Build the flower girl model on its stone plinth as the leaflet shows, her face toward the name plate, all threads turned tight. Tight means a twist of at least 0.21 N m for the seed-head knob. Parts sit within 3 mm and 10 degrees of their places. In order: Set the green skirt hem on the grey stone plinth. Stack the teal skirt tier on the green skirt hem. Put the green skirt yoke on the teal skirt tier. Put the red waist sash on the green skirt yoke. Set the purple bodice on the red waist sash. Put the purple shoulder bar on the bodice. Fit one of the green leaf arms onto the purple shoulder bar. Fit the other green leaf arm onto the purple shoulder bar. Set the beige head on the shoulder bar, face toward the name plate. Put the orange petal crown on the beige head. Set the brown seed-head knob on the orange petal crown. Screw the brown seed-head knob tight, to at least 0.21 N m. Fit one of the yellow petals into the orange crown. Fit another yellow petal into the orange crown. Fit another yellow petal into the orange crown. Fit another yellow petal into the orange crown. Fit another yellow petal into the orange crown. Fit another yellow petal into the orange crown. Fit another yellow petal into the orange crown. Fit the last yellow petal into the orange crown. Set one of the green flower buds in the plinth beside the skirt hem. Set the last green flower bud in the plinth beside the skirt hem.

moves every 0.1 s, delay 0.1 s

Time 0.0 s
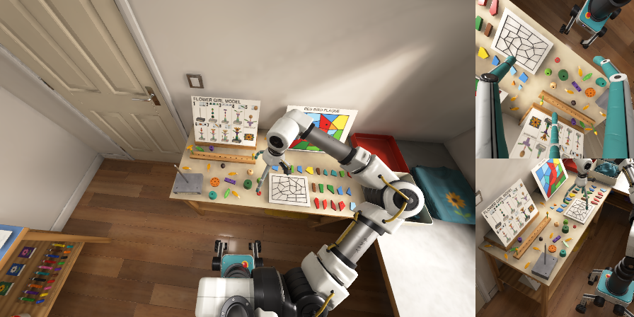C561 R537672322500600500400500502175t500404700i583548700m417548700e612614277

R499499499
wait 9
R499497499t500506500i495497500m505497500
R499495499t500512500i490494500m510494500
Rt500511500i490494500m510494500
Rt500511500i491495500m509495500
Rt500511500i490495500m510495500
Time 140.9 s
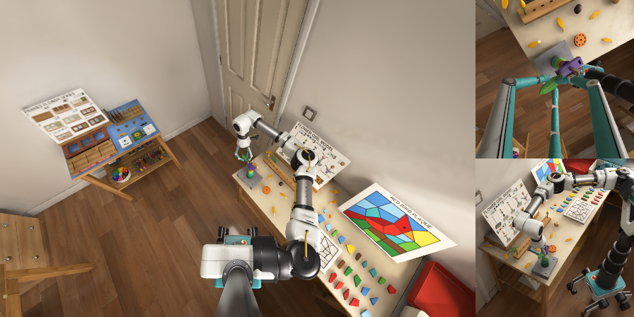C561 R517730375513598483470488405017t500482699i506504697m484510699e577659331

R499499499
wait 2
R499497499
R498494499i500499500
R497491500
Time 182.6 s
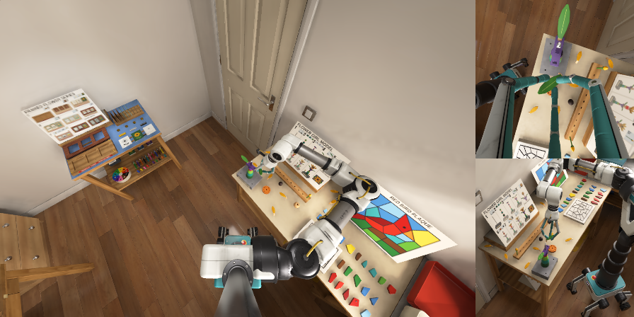C561 R538727355481597515584508553019t500481699i509505696m484509699e627660298

R491493500507455489500
R494497499506463490500
R496503499504476493500
R498506498502487496500
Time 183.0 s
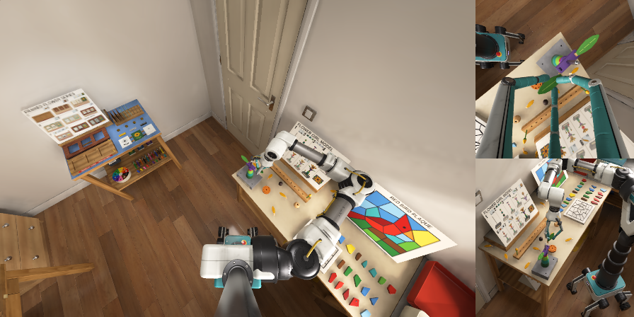C561 R536725355486598516543492590019t500481699i509505696m484509699e623658303

R499505499
R499502499
R499500499
hold
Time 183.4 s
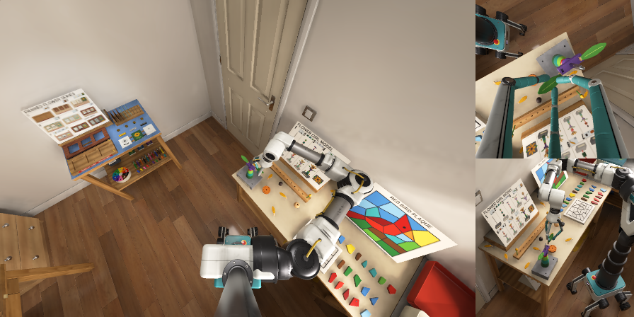C561 R535727355488598516532489594019t500481699i509505696m484509699e623659304

hold
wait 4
R497500501501498500500
R496501503501497501500m507493497
R495502503501496501500e502499498
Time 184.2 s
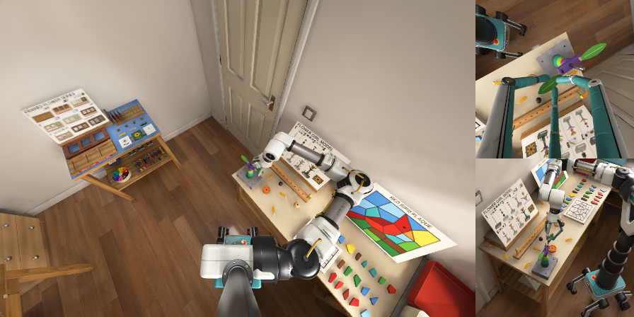C561 R535727355488598516531488594019t500481699i509505696m484509699e623659304

R495502503501496501500
R496501502
R497502501
R498502500
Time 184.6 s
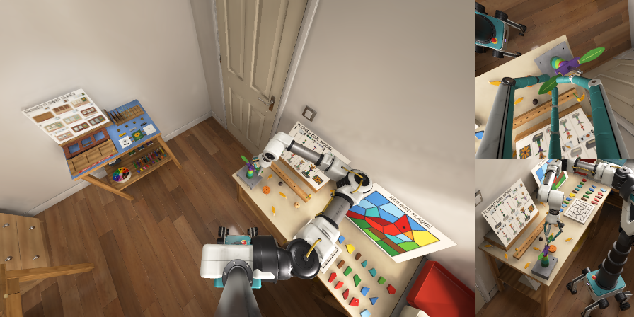C561 R534729357486598516527488595018t500481699i509505696m485509699e622659304

R498502499
R498501499
R498502499
R499502499m505492497
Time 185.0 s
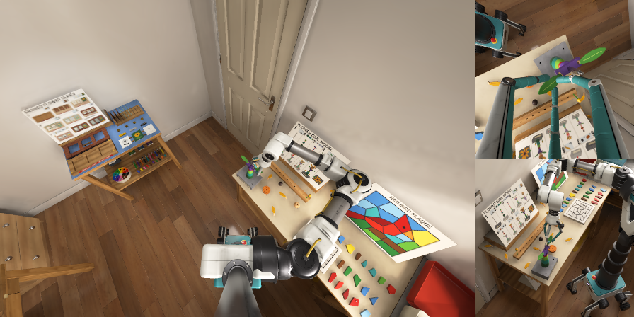C561 R534730357486598516527488595018t500481699i509505696m485509699e622659304

R499503499
hold
hold
hold
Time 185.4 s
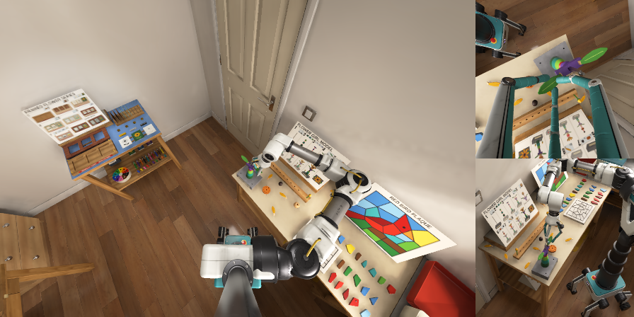C561 R534731357486598516527488595019t500481699i509505696m485509698e622660304

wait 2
R499501499500500499500
R499502499
R499502499
R499501499501500499500
hold
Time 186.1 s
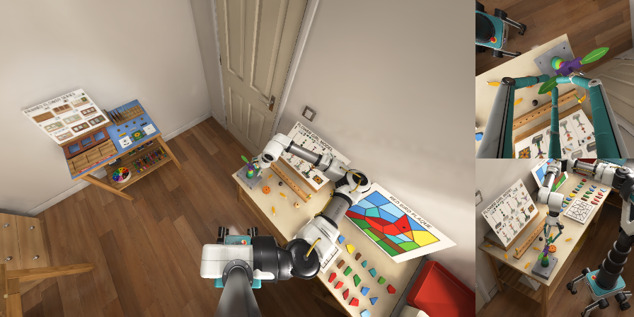C561 R534732357487598516527488595019t500481699i509505696m485509698e622660305

R498499499
hold
hold
hold
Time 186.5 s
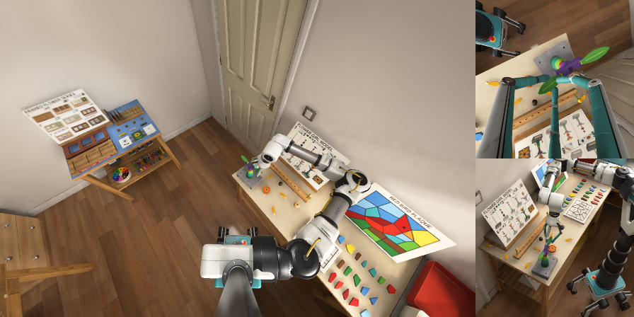C561 R534732357487598517527487595019t500481699i509505696m485509698e622660305

R499500499499500500500
R499502499
hold
hold
hold
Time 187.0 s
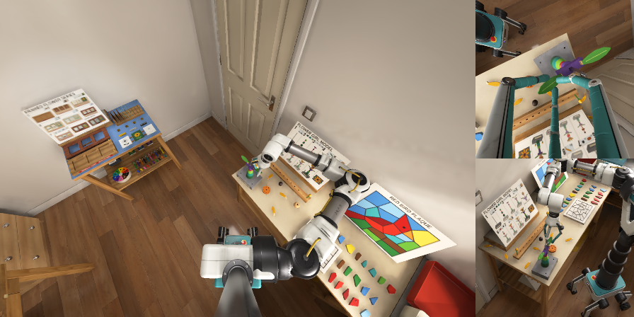C561 R534733357487598516527488596019t500481699i509505696m485509698e621660305

hold
hold
R499500499
hold
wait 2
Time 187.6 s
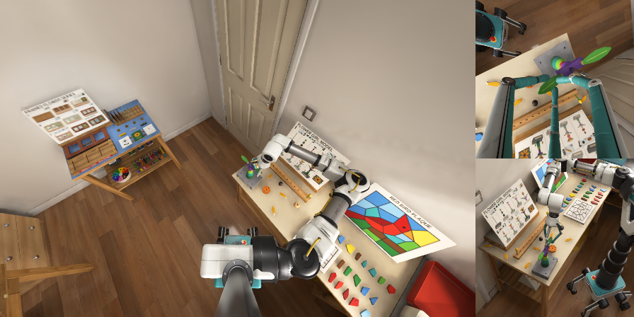C561 R534733357487598516527488595019t500481699i509505696m485509698e621661305

R499500499500500501500m504492498
hold
R499500499
hold
hold
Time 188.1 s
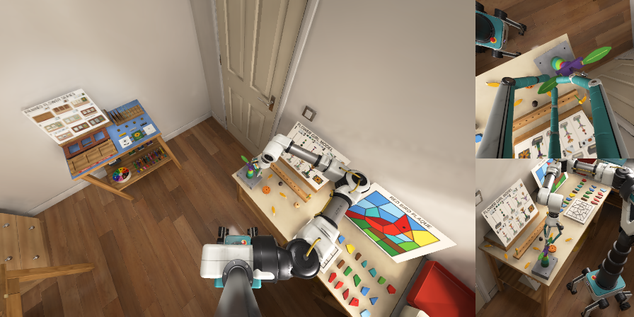C561 R534733357486598516527488596019t500481699i509505696m484509699e622661305

R499499499501498500500
R499499500501497500500
hold
hold
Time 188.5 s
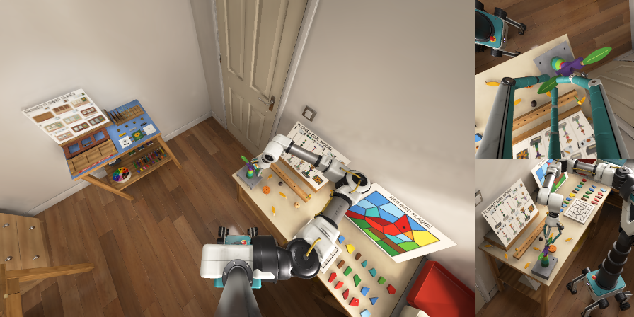C561 R534733357486598516525488596019t500481699i508505696m484509699e622661304

R499499499
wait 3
Rm506493498
hold
hold
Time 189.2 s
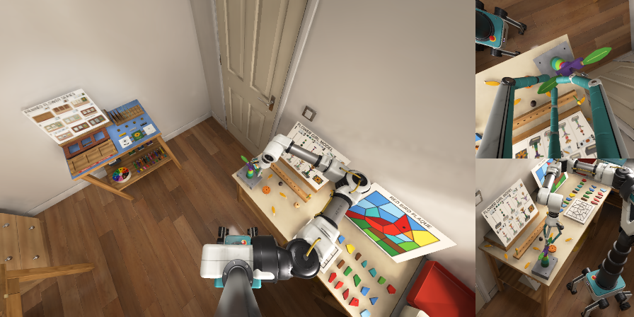C561 R534733357486598516525488596019t500481699i508505696m484509699e622661304

Rt500497500m498501500
Rt500498499m498501499
Rt500498499m498501499
Rt500497500m497502500
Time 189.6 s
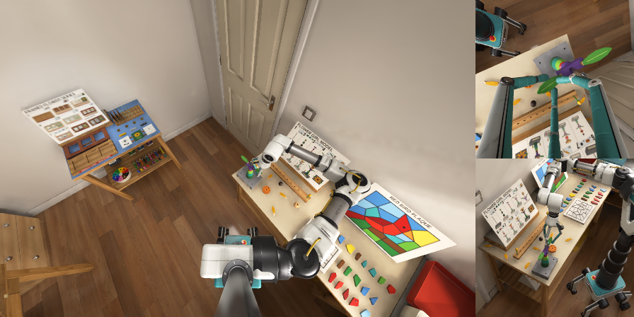C561 R534733357486598516525488596022t500479699i508505696m482510699e622661304

hold
Rt500499501m499501501
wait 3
R499490499
R501481498
R510477493499498498500
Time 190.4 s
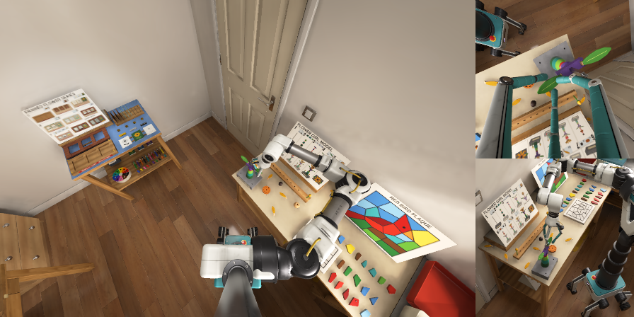C561 R534733357486598516525488596025t500476699i508505696m480511699e622661304

R523481486498497497500m499500500
R541492477497496496500t500499500m499501500
R555505469497496496500
R564516465496495496500
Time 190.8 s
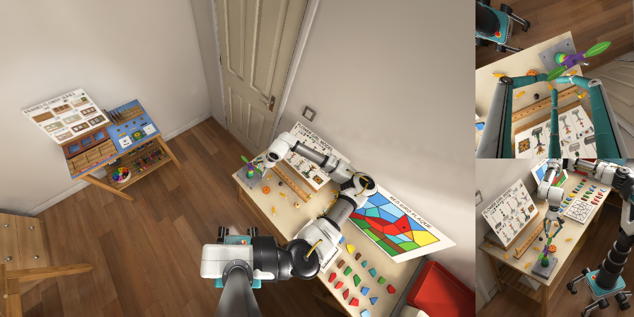C561 R542727353488598514521488597026t500476699i508505696m479512699e627658299

R566522464496495497500
R564526465497496497500
R563529465497496496500
R562532466497496496500
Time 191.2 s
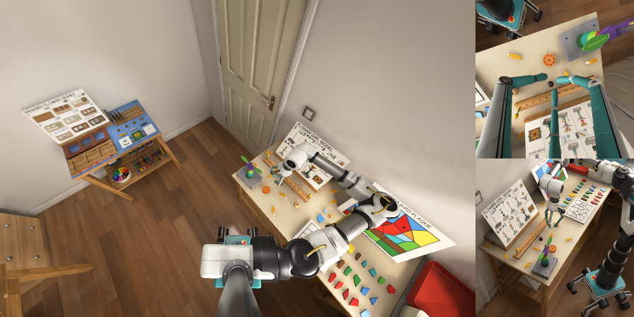C561 R565734341491599510516492598026t500475699i508505696m479512699e639660278

R561533466497496496500
R560536467497496497500
R559538467497496496500
R557541468497495496500
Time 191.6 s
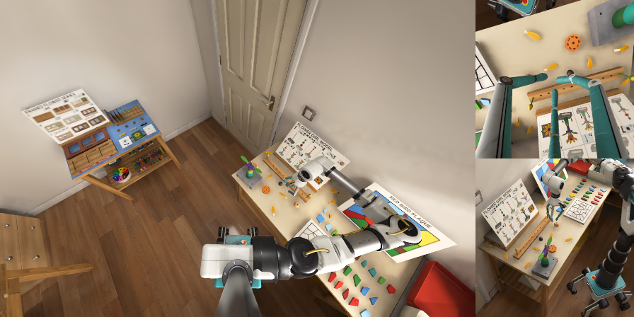C561 R587746329494600506510495599026t500475699i508505696m479512699e646660257

R553543471496495496500
R543540477497496497500
R530534483497497497500
R516524490
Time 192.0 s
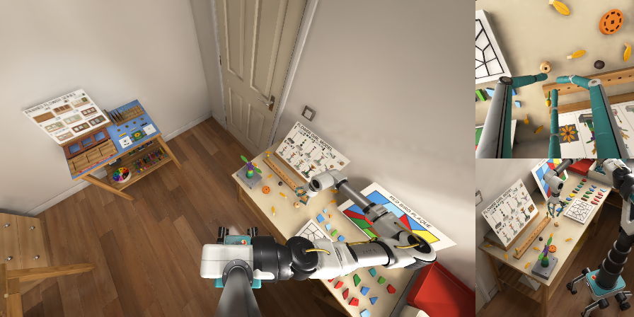C561 R606762319498600501504499600026t500475699i508505696m479512699e647659244

R507516495499498498500
hold
hold
R499499499
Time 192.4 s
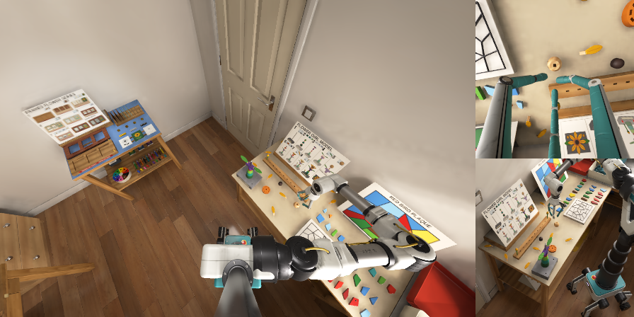C561 R611769316500600499502501600026t500475699i508505696m479512699e647660244

hold
hold
Rt500496500i516509503m496502500
Rt500491500i520512503m492504500
Rm493504500
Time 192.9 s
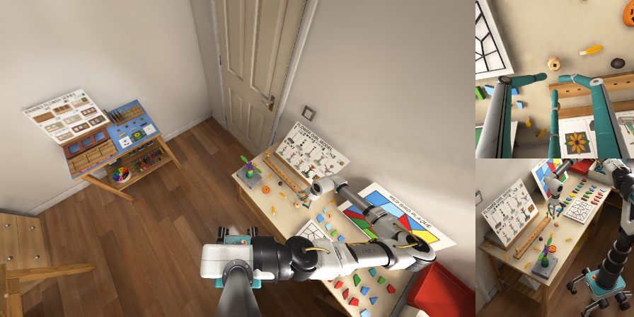C561 R611769316500600500502500600037t500473699i518510698m477513699e647660244

hold
Ri502501500
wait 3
R493505496
R488512493
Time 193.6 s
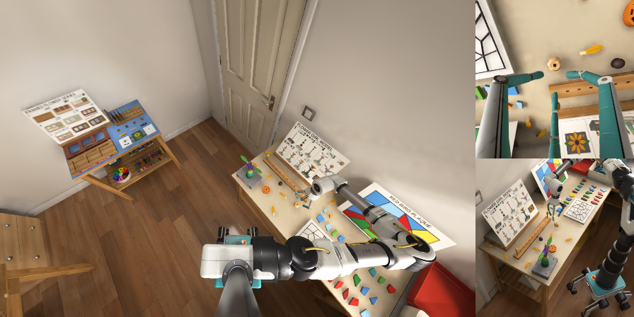C561 R611769316500600500502500600054t500466699i528517699m471517699e647660244

R484523491
R484529490
R488531493
R493527495
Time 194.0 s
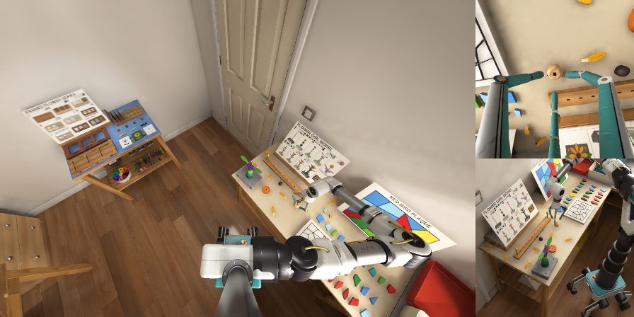C561 R607776314500600500502500600054t500466699i528517699m471517699e647662247

R497520498
R498513498
R499506499501500501500
hold
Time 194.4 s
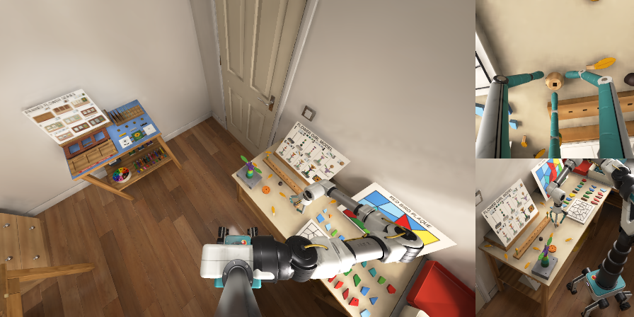C561 R605785313500600499502501600054t500466699i528517699m471517699e646664251

hold
hold
hold
Rt500505500i496497500m504498500
Rt500511500i491494500m509495500
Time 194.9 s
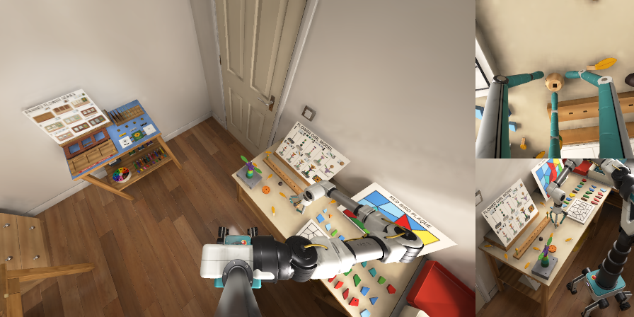C561 R605785313499600500502500600054t500466699i528517699m471517699e646664250

Rt500503499i496497499m504498499
Rt500507499i490495498m510494498
Rt500511497i486492496m515492496
hold
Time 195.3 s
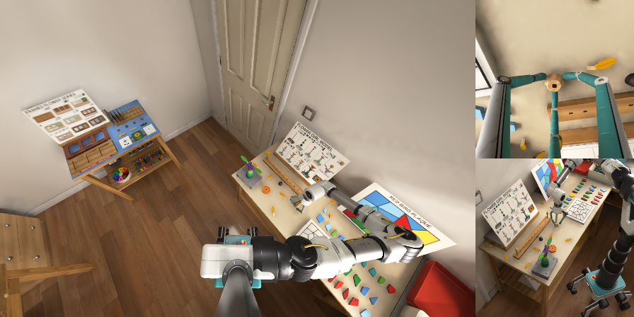C561 R605785313499600500502500600038t500474699i522512699m478513699e646664250

hold
Ri487493496m513492496
hold
hold
R498491500500502499500
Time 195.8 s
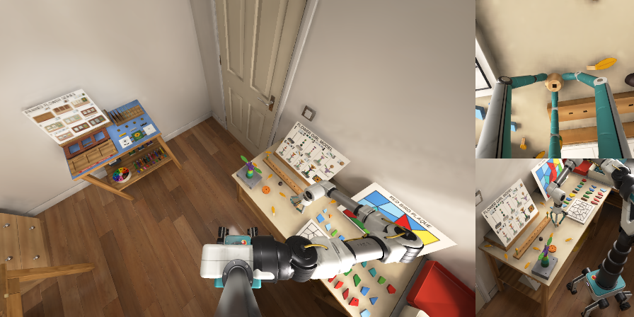C561 R605785313499600500502500600036t500476699i521512699m479513699e646664250

R496481501500505499500
R486464508500512500500
R474452515500518500500
R462445523500522500500
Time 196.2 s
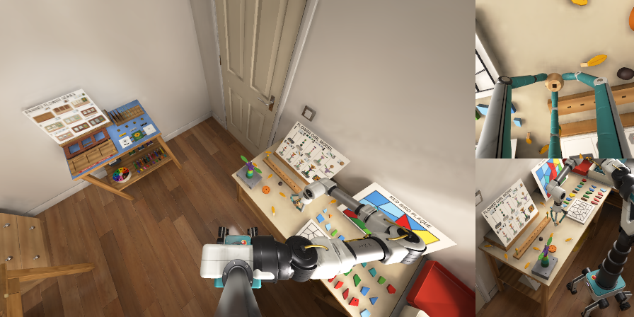C561 R603777315500600500511500599036t500476699i521512699m479512699e646663249

R456445527499522500500e497498529
R453447529499521500500
R452448530500520500500
R451450530500520500500
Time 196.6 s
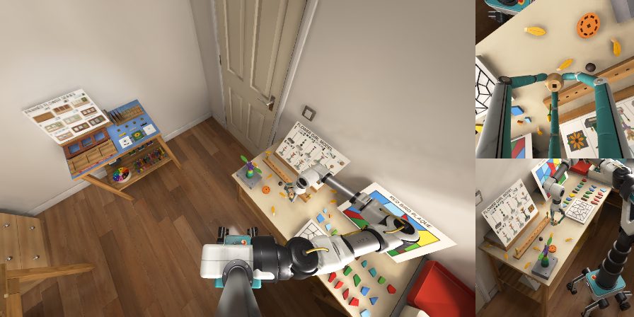C561 R588758325500600500537500593036t500476699i521512699m479512699e645662259

R450451531500520500500
R449453532500520500500
R448454532500519500500e476491554
R448455532500519500500e473488553
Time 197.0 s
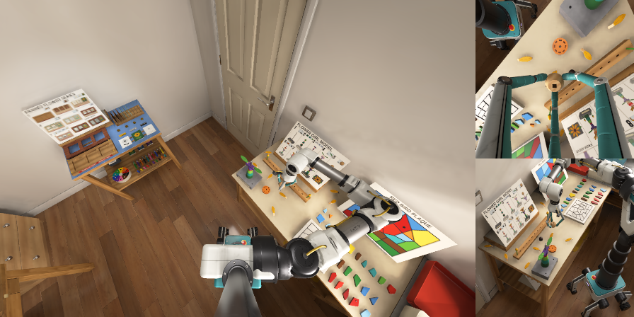C561 R571741336500600500559500581036t500476699i521512699m479512699e639662277

R448455532500519500500e469486552
R447456533500520500500
R446457533500520500500
R445459533500520500500
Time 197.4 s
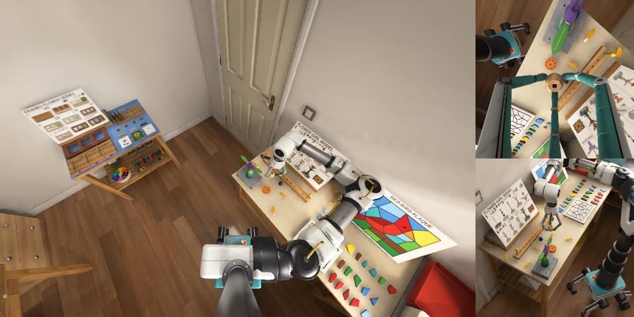C561 R552725348500600500576500564036t500476699i521512699m479512699e628656297

R444462534500521500500
R445467534501522500500
R448474531501522500500
R461485523501519500500
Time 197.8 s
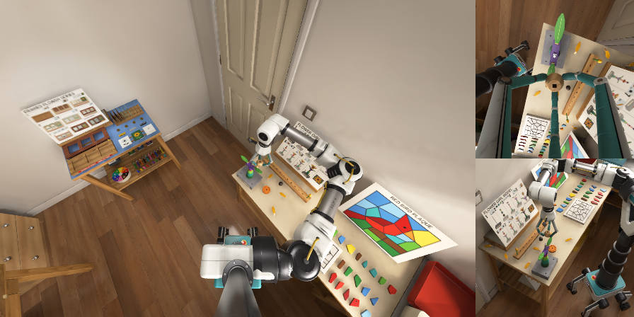C561 R533712360500600499591500542036t500476699i521512699m479512699e611651314

R475497514501515500500
R488506507501510500500
R495509502501506500500
hold
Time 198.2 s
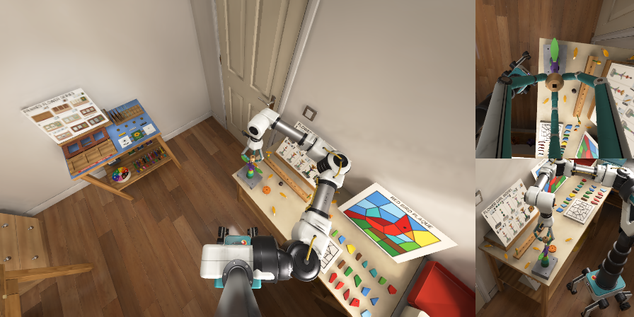C561 R526712366500600500597500525036t500476699i521512699m479512699e601649321

R499503499
R499500499
hold
hold
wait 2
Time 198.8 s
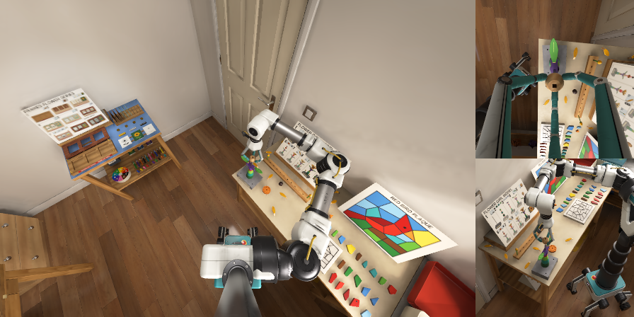C561 R525713366500600500597500524036t500476699i521512699m479512699e601650321

hold
R498501499499500500500
R498504499497499499500
R498508499
R498510499
R499512499
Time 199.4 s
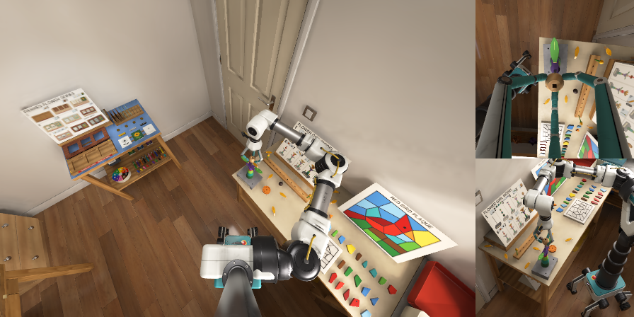C561 R525715366501600498597500525036t500476699i521512699m479512699e600651322

R499512499
R499508499
R499503499
hold
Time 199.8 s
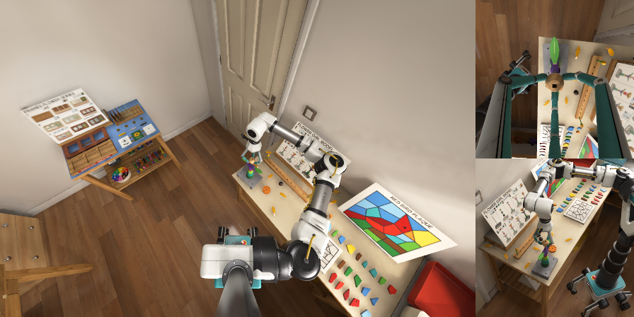C561 R525719366501600498597500525036t500476698i521512699m479513699e600653322

hold
hold
R499517499e502506499
R499532499
R499535499
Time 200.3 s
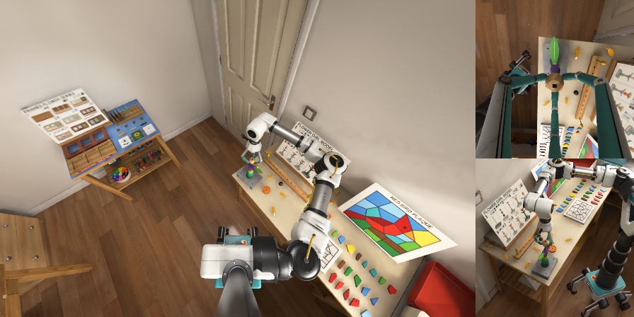C561 R525720366501600498597500525036t500476698i521512699m479513699e600653322

R499525499500501500500
hold
R499504498
R499500498500500500500
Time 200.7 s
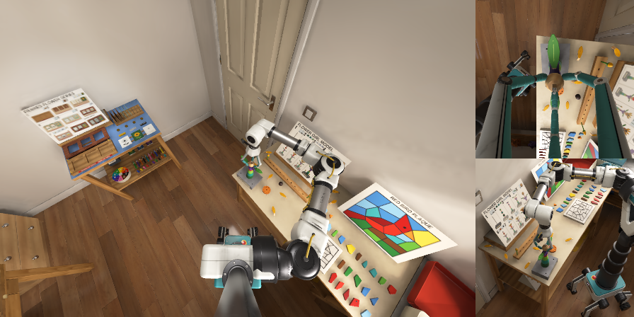C561 R525731366501600497597500524036t500476698i521512699m479512699e600658322

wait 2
Rt500506499i490495497m510494497
Rt500502499i496498499m504498499
Rt500499500i501500500m499500500
Rt500499500i501501500m499501500
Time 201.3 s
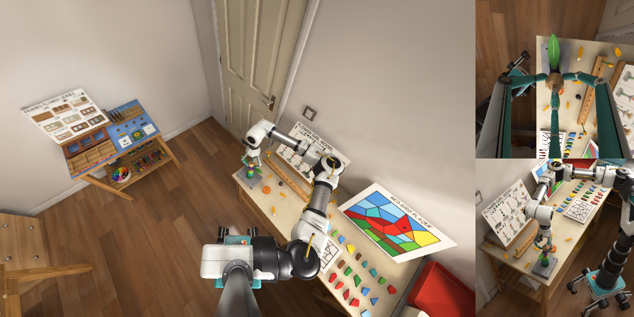C561 R525731366501600497597500524037t500475698i521512699m478513699e600658322

Rt500498500i501501500m498501500
Rt500498500i502501500m498501500
Rt500494500i505503500m495503500
Rt500489500i510506500m490505500
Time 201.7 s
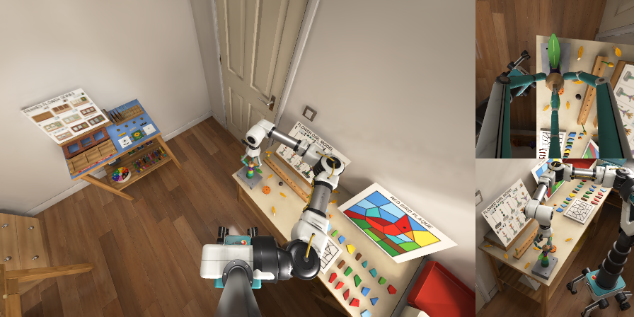C561 R525731366501600497597500524043t500472699i524514699m476514699e600658322

Rt500487501i512507501m489506501
hold
Rm496502500
hold
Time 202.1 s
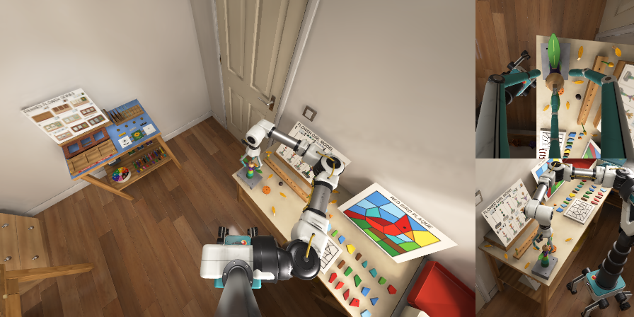C561 R525731366501600497597500524070t500458700i536521700m465520700e600658322

Rt500499500m499501500
hold
R499496499
R499486499
R499473499500501500500
R503457498500506500500
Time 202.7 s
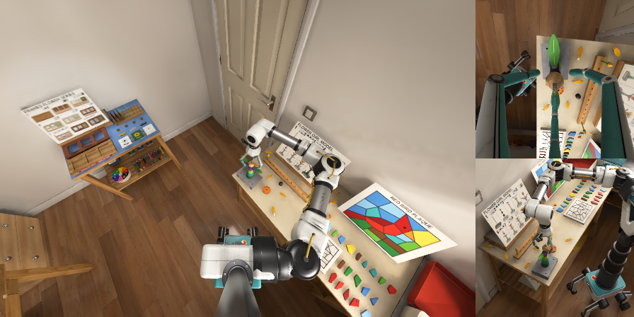C561 R525729366501600497597500524072t500457700i537521700m463521700e600657322

R508447497500511499500
R518453494500515499500
R528469491500516499500
R542496487500518500500
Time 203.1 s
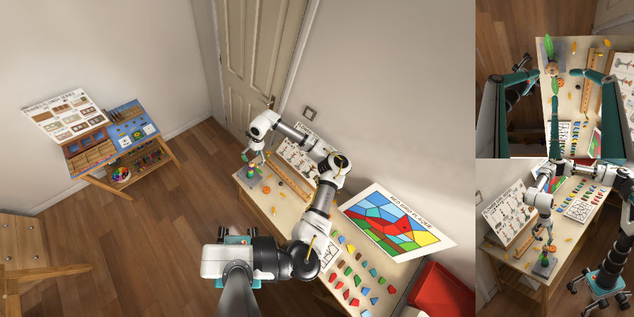C561 R530713365501600498599499511072t500457700i537521700m463522700e603650320

R551517483501520500500
R555537481501521500500
R553548480500520499500e543519461
R547557480500520499500
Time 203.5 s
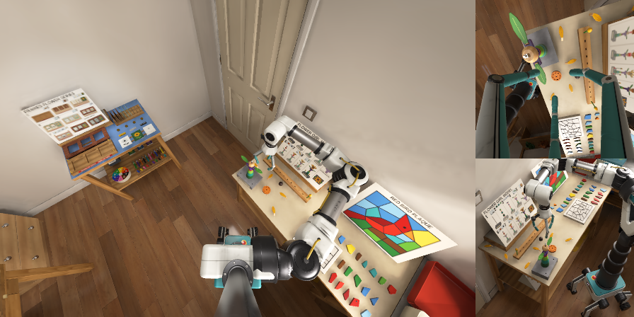C561 R547720359500600499599500487072t500457700i537521700m463522700e616653310

R542560481500519499500
R536564481500519500500
R531566480500519500500
R524570478501520500500
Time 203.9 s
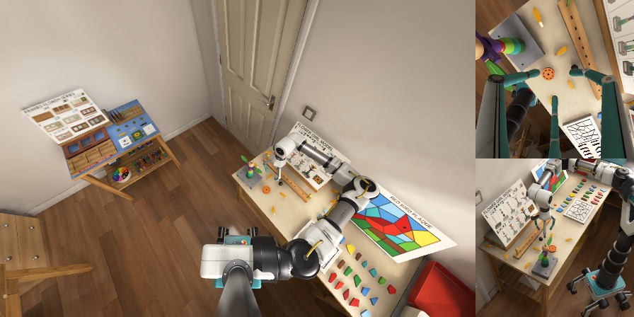C561 R562742353500600498593499463072t500457700i537521700m463522700e627660298

R515570478501520499500e510523481
R501566478501519500500e503522490
R487559479501518500500e496521500
R475545482501516500500
